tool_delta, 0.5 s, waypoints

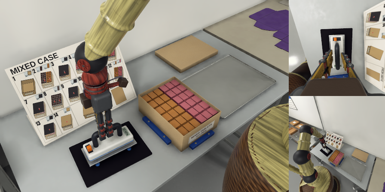R -140 646 524, -2 100 -2, -52 1 86, 31. Base. Camera 778, -1 69 72, 100 1 0

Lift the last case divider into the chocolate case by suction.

R490501498500499500500 B500500500
